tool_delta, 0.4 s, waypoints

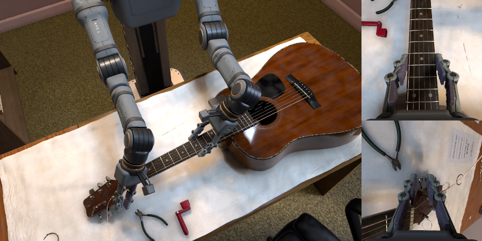R -212 869 260, -31 81 -50, -72 -55 -43, 20. L 19 832 436, -58 77 -28, -44 -1 90, 51. Camera 935, -4 84 54, 100 4 0

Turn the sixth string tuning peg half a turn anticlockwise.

R498511504500500500500 L499500501500500500491
